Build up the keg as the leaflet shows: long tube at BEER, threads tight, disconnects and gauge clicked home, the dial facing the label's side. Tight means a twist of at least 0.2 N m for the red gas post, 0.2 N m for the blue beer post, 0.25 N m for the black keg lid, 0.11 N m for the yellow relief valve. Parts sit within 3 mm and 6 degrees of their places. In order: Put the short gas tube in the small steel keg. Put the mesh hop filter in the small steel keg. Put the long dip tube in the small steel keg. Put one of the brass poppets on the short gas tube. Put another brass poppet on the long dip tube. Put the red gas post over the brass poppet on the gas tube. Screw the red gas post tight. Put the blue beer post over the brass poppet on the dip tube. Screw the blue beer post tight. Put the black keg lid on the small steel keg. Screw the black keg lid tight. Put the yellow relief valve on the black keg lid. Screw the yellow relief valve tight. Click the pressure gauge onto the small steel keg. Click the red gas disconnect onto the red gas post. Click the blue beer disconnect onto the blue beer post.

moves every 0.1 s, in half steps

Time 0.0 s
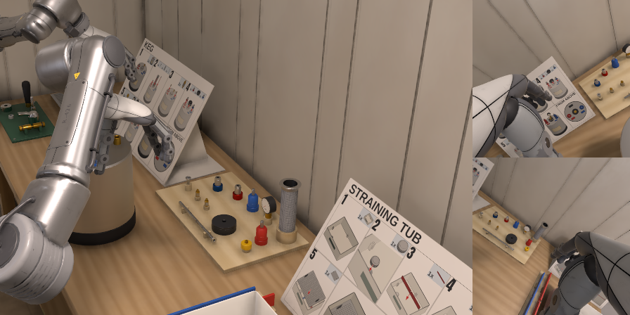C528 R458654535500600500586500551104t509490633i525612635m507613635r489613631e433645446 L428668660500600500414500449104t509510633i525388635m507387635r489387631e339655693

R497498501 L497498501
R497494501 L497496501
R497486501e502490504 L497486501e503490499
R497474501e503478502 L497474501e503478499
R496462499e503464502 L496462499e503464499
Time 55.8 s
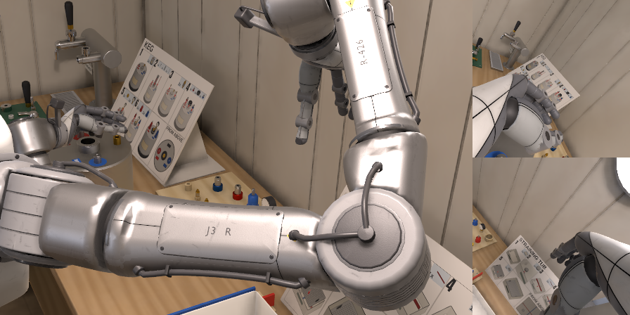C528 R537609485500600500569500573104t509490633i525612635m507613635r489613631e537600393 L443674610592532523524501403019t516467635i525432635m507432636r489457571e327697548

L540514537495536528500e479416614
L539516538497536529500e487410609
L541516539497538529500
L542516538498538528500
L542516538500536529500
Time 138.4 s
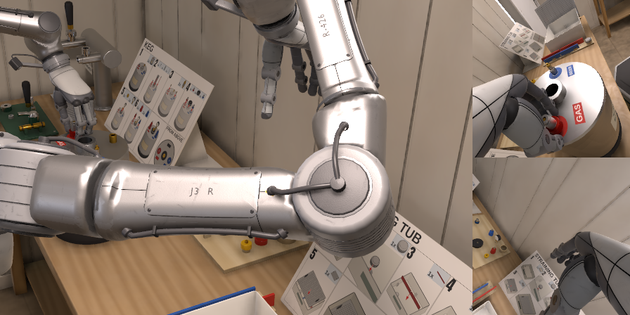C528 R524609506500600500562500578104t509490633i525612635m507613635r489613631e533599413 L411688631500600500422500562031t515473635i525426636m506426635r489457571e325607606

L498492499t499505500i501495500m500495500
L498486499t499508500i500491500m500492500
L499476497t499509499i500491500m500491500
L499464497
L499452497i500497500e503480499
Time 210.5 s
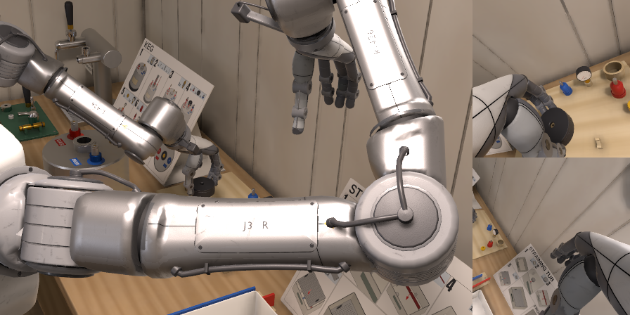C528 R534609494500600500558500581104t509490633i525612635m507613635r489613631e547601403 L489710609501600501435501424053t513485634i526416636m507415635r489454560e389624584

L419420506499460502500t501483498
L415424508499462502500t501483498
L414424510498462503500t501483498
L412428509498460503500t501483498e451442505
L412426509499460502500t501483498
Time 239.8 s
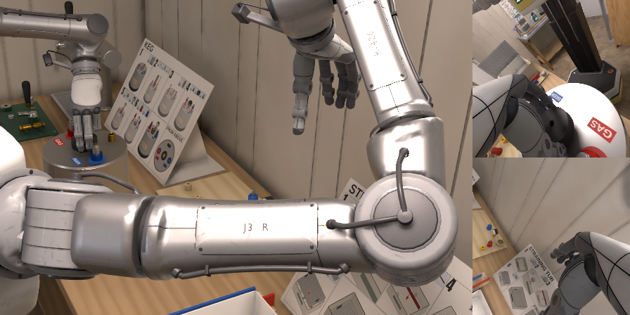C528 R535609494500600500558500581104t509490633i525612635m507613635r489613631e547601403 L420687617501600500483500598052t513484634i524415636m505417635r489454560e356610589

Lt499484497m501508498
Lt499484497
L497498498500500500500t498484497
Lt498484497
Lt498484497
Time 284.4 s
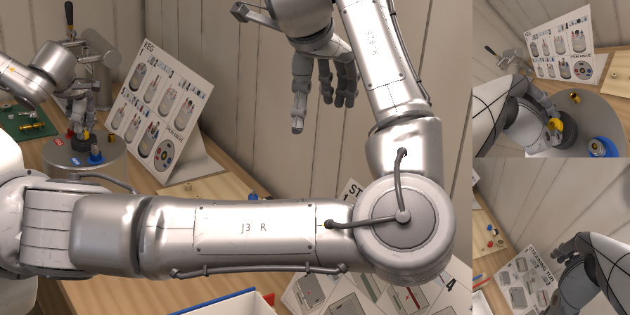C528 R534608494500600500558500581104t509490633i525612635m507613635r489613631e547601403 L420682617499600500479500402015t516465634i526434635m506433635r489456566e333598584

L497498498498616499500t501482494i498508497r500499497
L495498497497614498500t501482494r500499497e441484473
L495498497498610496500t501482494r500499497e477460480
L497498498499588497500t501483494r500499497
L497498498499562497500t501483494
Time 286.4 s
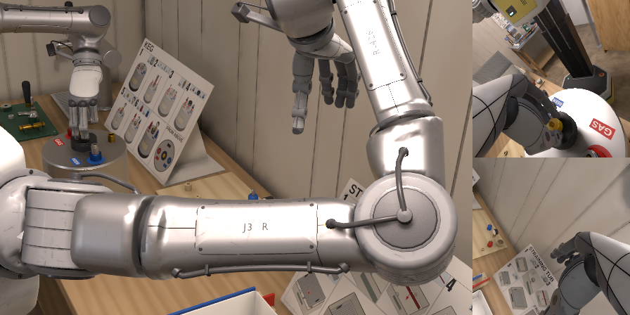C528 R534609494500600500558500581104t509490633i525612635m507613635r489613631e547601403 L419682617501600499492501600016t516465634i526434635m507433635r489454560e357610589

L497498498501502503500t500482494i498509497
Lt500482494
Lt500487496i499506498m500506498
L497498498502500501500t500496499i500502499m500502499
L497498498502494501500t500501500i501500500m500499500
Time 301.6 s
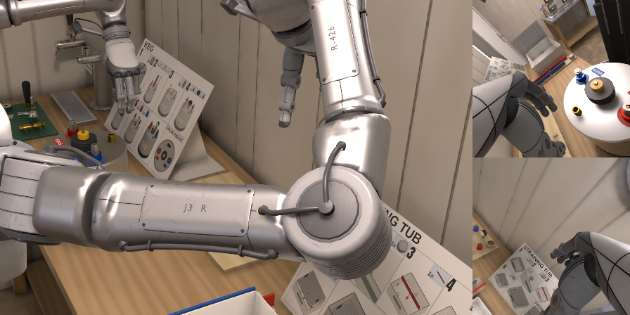C528 R532609498500600500571500571104t509490633i525612635m507613635r489613631e530602407 L439672638500600500458500591050t513482634i526416636m507416635r489457571e356619622

Le515570496
Le519568493
L503496495500496500500e518546495
L513490494500492500500e517522497
L526492491500486500500e517506499
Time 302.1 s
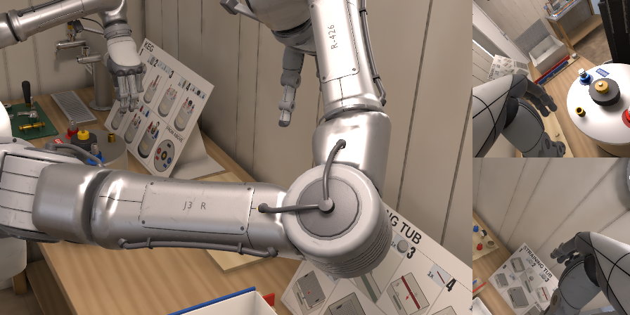C528 R532609498500600500571500571104t509490633i525612635m507613635r489613631e530601407 L441671638500600500454500589050t513482634i526416636m507416635r489457571e357632621

L541500486500480500500
L557510483502472501500
L574520480500464500500
L587530474501456498500
L595538472501450498500
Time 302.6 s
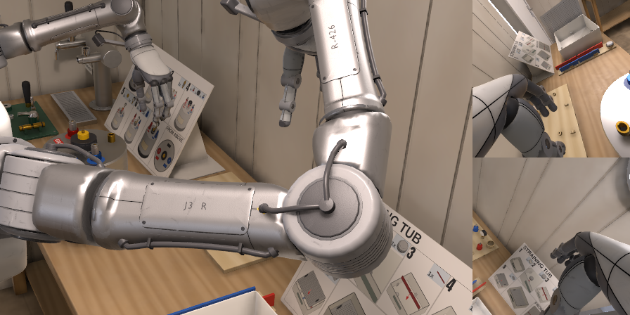C528 R532609498500600500571500571104t509490633i525612635m507613635r489613631e530601407 L457676634499600500432499574050t513482634i526416636m507416635r489457571e364636620

L601540471501448498500
L602544470501448498500
L602544470502448497500
L599546470502448497500e556530482
L599546470502448497500
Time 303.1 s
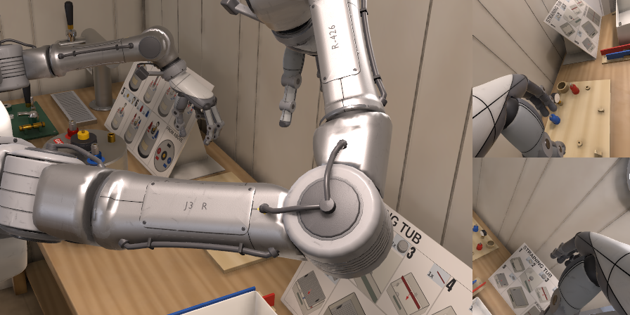C528 R532609498500600500571500571104t509490633i525612635m507613635r489613631e530601407 L486688626498600499405499531050t513482634i526416636m507416635r489457571e377644616

L599546470502448497500
L598548472502448497500
L598550472504448498500
L598552472504448498500
L597552471504448498500
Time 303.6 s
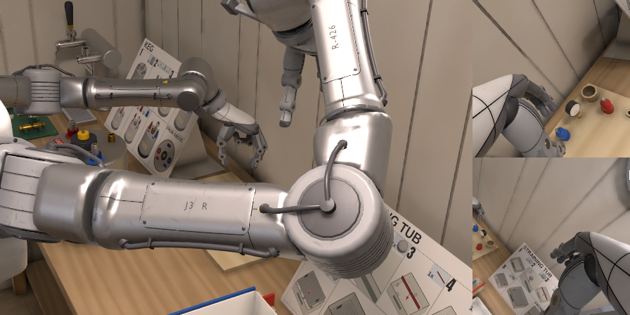C528 R532609498500600500571500571104t509490633i525612635m507613635r489613631e530601407 L513702619499600498401498484050t513482634i526416636m507416635r489457571e398653606

L586552476504452498500
L575550478505456496500
L554542483504466498500
L535536487504474498500
L518526495504484498500
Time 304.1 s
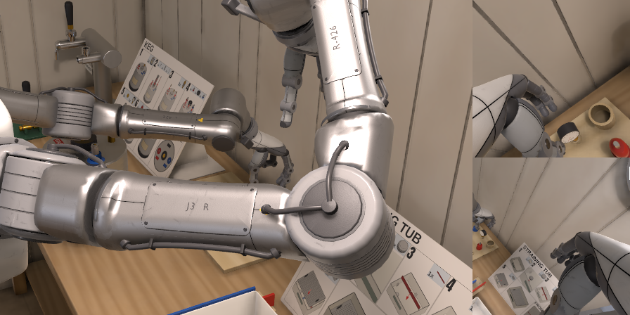C528 R532609498500600500571500571104t509490633i525612635m507613635r489613631e530601407 L529713614499600499411499454050t513482634i526416636m507416635r489457571e417659590

L506520499503490499500
L499512502
hold
L497500498
hold
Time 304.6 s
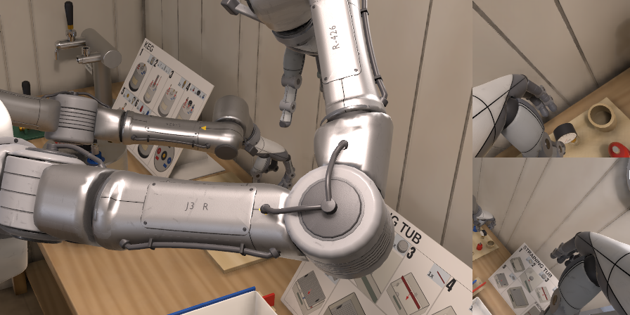C528 R532609498500600500571500571104t509490633i525612635m507613635r489613631e530601407 L529716614499600500413499452050t513482634i526416636m507416635r489457571e419660587

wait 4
L494498501
hold
hold
hold
L496522499t501497500i500503500m500502500
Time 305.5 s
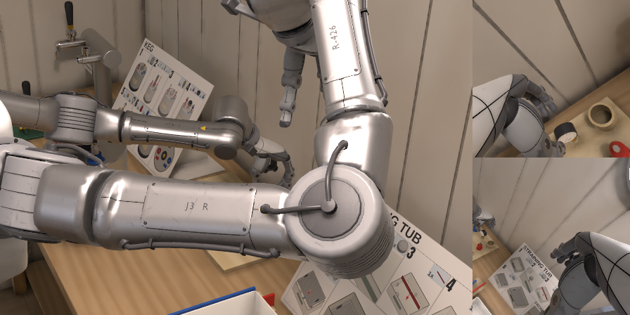C528 R532609498500600500571500571104t509490633i525612635m507613635r489613631e530601407 L529716615499600500412499452050t513482634i526416636m507416635r489457571e419660588

L496544499t501494500i500505500m500505500
L496546499i500505500
L497530501501500498500t501496500i500506500m500505500
L497516498t501496500i500506500m500505500
L496508499i500506500
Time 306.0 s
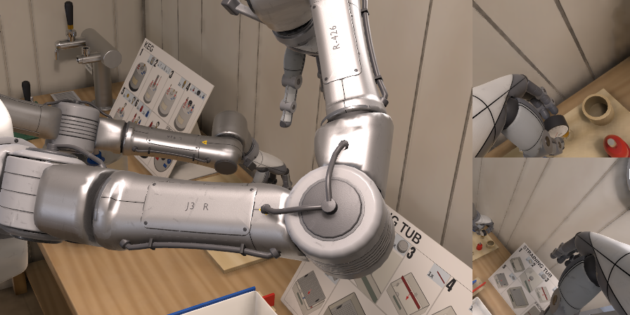C528 R532609498500600500571500571104t509490633i525612635m507613635r489613631e530601407 L529725615500600500412500452036t514476634i526424636m507422635r489457571e420663584

Lt501497500i500506500m500504500
Lt501496500i500506500m500504500
Li500506500m500504500
Lt501496500i500506500m500504500
Lt501496500i500506500m500504500
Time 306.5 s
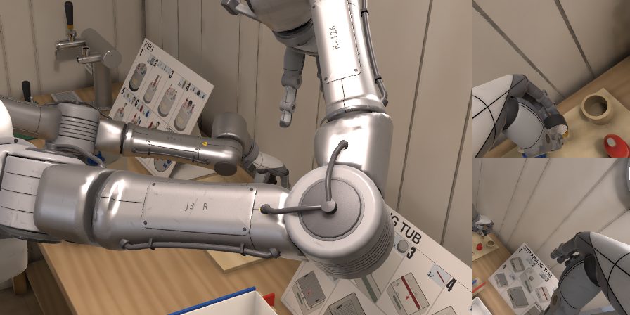C528 R532609498500600500571500571104t509490633i525612635m507613635r489613631e530601407 L529726615500600500412500452025t515471634i526432636m507428635r489457571e420664584

Lt501496500i499506500m500504500
Lt501496500i499506499m500504500
Lt500501500i500501499m500505500
Lm500505500
Lm500505500
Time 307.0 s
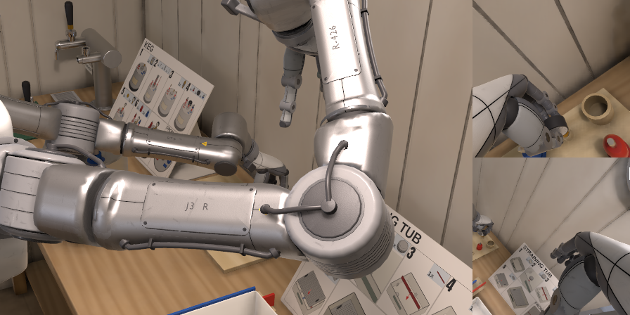C528 R532609498500600500571500571104t509490633i525612635m507613635r489613631e530601407 L529726615500600500412500452017t515469634i526437635m507435635r489457571e420664584

Lm500505500
Lt501493499i499502500m500502499
Lt502479494i498508497m499507496r500499498
Lt504468488i497514495m499512493r500500497
Lt504467486i497516493m499515492r500500497
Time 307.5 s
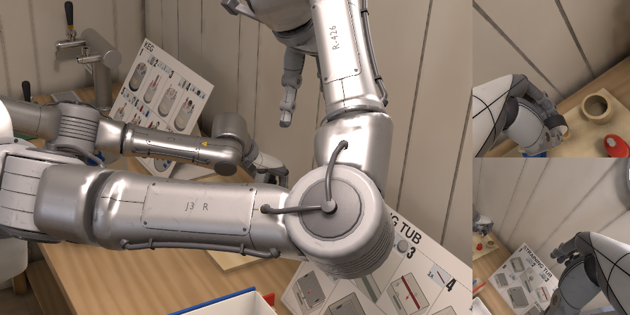C528 R532609498500600500571500571104t509490633i525612635m507613635r489613631e530601407 L529726615500600500412500452013t516467634i525437635m507437635r489456570e420664584

Lt503468487i497517493m499516492r500500497
Lt503469487r500500497
L496496499t503469487r500500497
L496490499t503469487r500500497
L496482499t503469487r500499497
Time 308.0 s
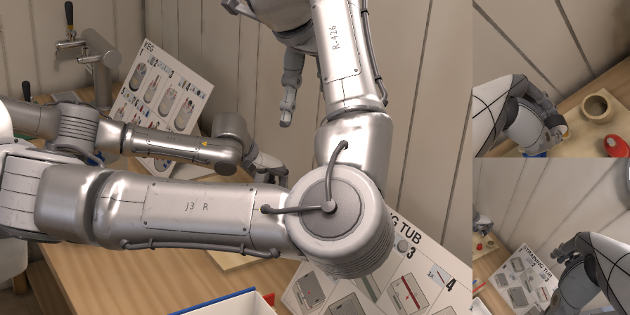C528 R532609498500600500571500571104t509490633i525612635m507613635r489613631e530601407 L529725615500600500412500452012t516466634i526438635m507437635r489456565e420664584

L496470499t503469487r500499497
L490460501t503469487
L472450503t503469487r500499498e471490536
L446442505t503469487e446494553
L422436508497498501500t503469487r499499499
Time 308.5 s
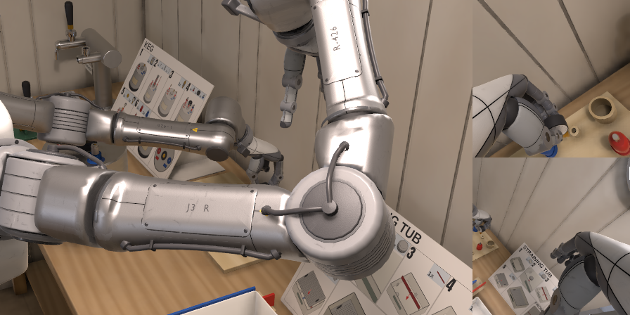C528 R533609498500600500571500571104t509490633i525612635m507613635r489613631e530601407 L526716615500600501413500452012t516466634i526438635m507437635r489455561e412662592

L407434510497498501500t502469487r499499499
L398436511t502469487
L396440512499500502500t502469487
L396442512499498502500t502469487
L396444512t502469487
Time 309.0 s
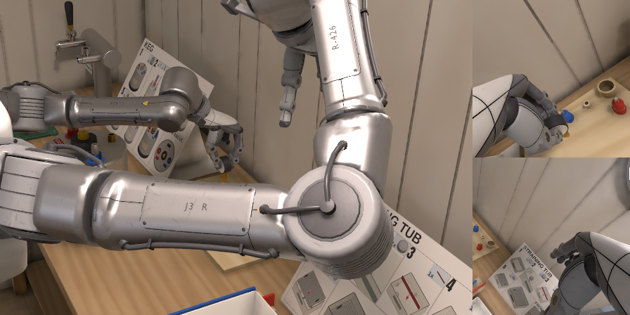C528 R532609498500600500571500571104t509490633i525612635m507613635r489613631e530601407 L501700618501600501413501450012t516466634i526438635m507437635r488454560e388663606

L396444512t502469487e415476537
L395444514t502469487e412470535
L393444513498498503500t502469487
L393446513t502469487
L393448513t502469487
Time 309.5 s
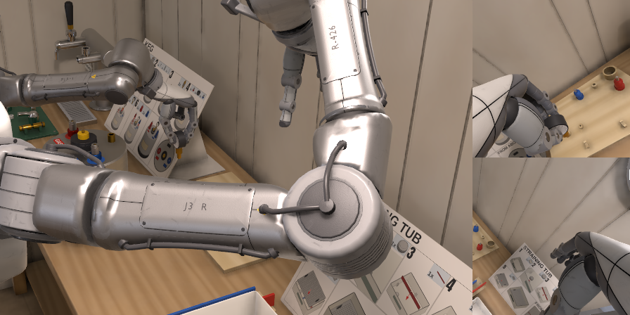C528 R532609498500600500571500571104t509490633i525612635m507613635r489613631e530601407 L472685622501600501414501449012t516466634i526438635m507437635r488454560e363657613

L393450513499498502500t502469487
L393450513t502469487
L393452513t502469487
L401460511t502469487
L411468510t502469487
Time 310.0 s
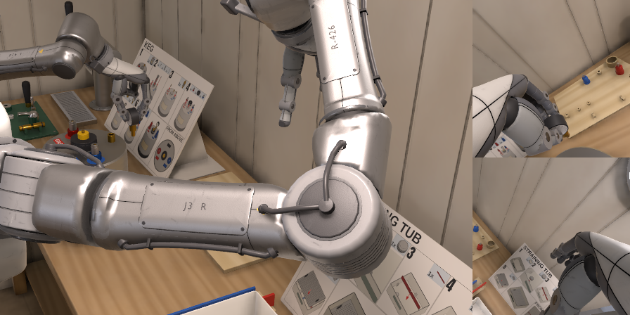C528 R532609498500600500571500571104t509490633i525612635m507613635r489613631e530601407 L445673625501600501415501448012t516466634i526438635m507437635r488454560e337647615

L432480508499498502500t501469487
L453494505t501469487
L473504504t501469487
L487510501t501469487
Lt501469487
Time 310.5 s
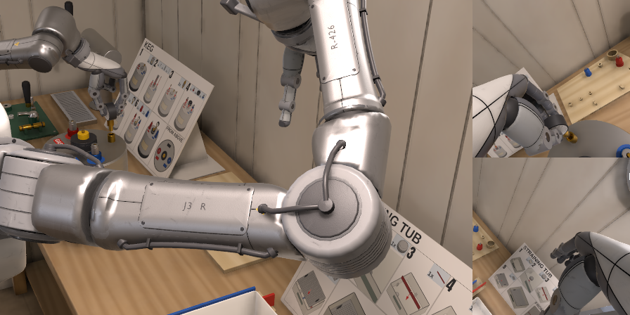C528 R532609498500600500571500571104t509490633i525612635m507613635r489613631e530601407 L434672626500600500415500447012t516466634i526438635m507437635r488454560e326643613

L498502499t501469487
Lt501469487
Lt501469487
Lt501469487
Lt501469487
Lt501469487
Lt501469488
Lt501470488
L499498497t501469487
Lt501469487
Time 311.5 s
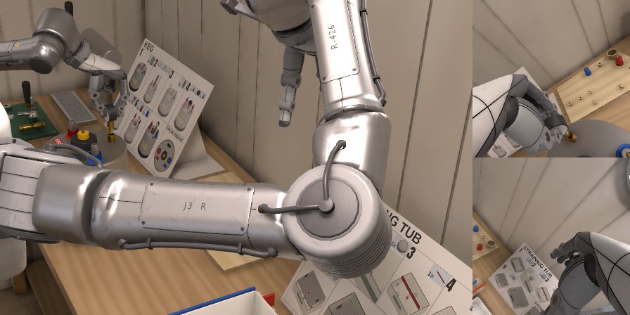C528 R532609498500600500571500571104t509490633i525612635m507613635r489613631e530601407 L434672626500600500415500447012t516466634i526438635m507438635r488454560e326643612

Lt500469487
Lt500469487
Lt500469487
L498500499t500469487
L498502499500502500500t500469487
L498502499t500469487
L497502501t500469487
L498504499t500469487
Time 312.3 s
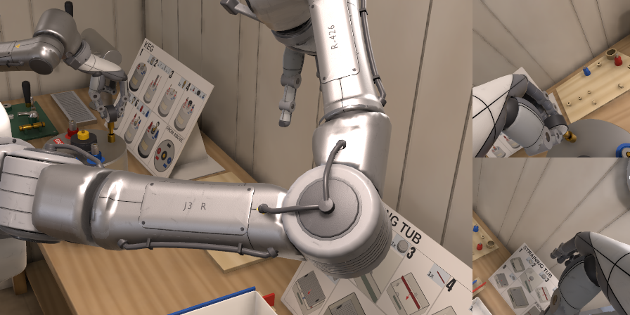C528 R532609498500600500571500571104t509490633i525612635m507613635r489613631e530601407 L435673626500600500415500448012t516466634i526438635m507438635r488454560e326643612

L498506499t500469487
L498508499t500470487
L498508499t500470487
L497508498t500470488
L497510498t500470488
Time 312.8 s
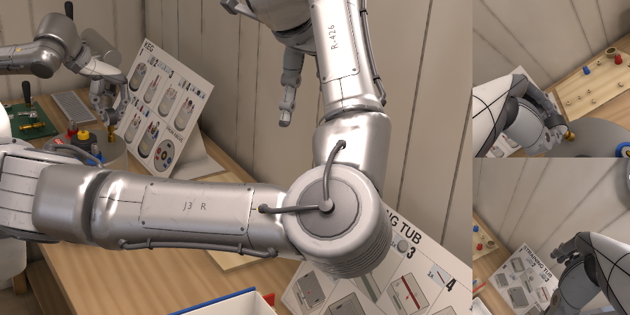C528 R532609498500600500571500571104t509490633i525612635m507613635r489613631e530601407 L435675626500600500415500448012t516466634i526438635m507438635r488454560e326645612

L498510499t500470488
L498508499t499470488
L498504499t499470488
Lt499470488
Lt499470488
Lt499470488
Lt499470488
L499504497t499470488
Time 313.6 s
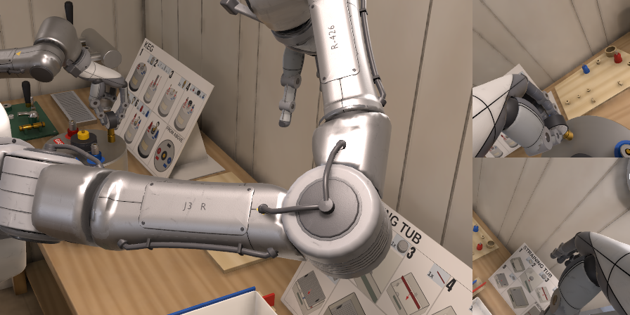C528 R532609498500600500571500571104t509490633i525612635m507613635r489613631e530601407 L434677626500600500415500448012t516466634i526438635m507438635r488454560e325646611

L499508497t499470488
L498512499t499470488
L498514499t499470488
L498518499t499470488
L498520499499500502500t499470488
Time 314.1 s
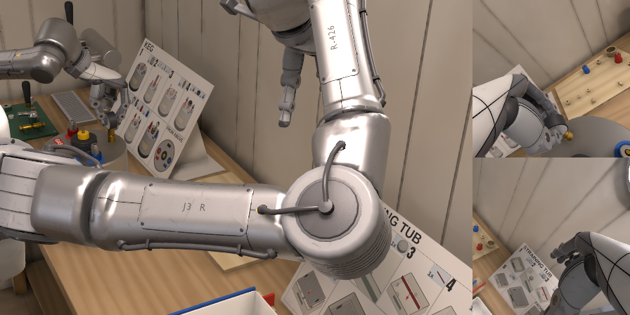C528 R532609498500600500571500571104t509490633i525612635m507613635r489613631e531601407 L435678626500600501415501448012t516466634i526438635m507438635r488454560e326646611

L498520499t504468487i497515494m499515493
L497520498t504468487
Lt504468487
Lt504468487
L498516499t504468487
L498512499t504468487
L498508499t504468487
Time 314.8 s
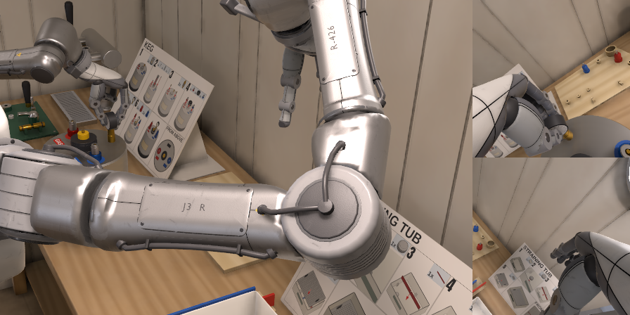C528 R532609498500600500571500571104t509490633i525612635m507613635r489613631e531601407 L435678626500600500415500448012t516466634i526438635m507438635r488454560e326646612

L498502499t504468487
L498498499t504468487
L499496497t504468487
L499494497t504468487m498515492
Lt504468487
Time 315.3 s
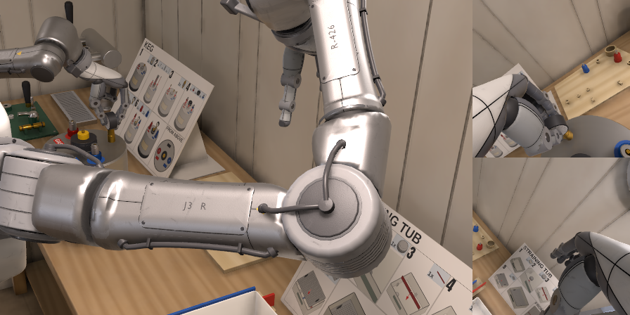C528 R532609498500600500571500571104t509490633i525612635m507613635r489613631e531601407 L435677626499600500415499448012t516466634i526438635m507438635r488454560e326646612

Lt504468487
L498494499t504468487
Lt503468487
Lt503468487
Lt503468487
Lt501483495i498508497m500508496
L498496499t500500499i500501500m500501500
Lt500501500i500499500m500499500
L497498498
L497496498t500499500i500499500m500499500
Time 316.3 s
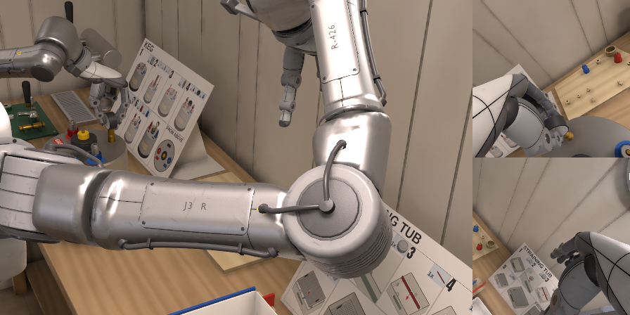C528 R532609498500600500571500571104t509490633i525612635m507613635r489613631e530601407 L435677626500600500415500448017t515469634i526436635m506436636r488454560e326645612

L498490499t500500499i500499500m500499500
L499482497t499504499i500495499m500495499r500500501
L499474497t499508500i500490500m500490500r500502505
L502460497500502500500t498510501i500488500m500488500r501503507
L512444493500508500500t498510501i500488501m500488501r501503507
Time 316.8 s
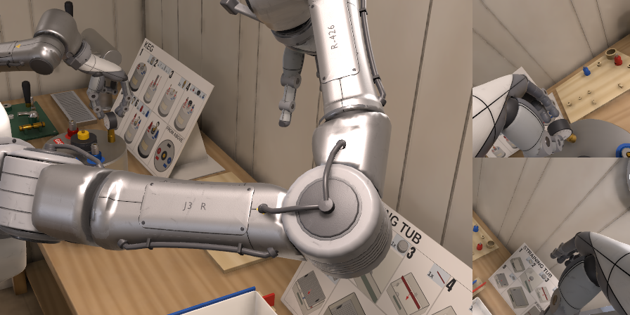C528 R532609498500600500571500571104t509490633i525612635m507613635r489613631e530601407 L435672626500600500414500448033t514475634i526427635m506426635r489456564e326643613

L536450486500516500500t498510500i500489500m500489500r501501506
L568478474500524500500i500491500m500491500r500500504
L593510466500528500500t499503500
L599530463500530500500
L598542462500532500500i500499500r500500501
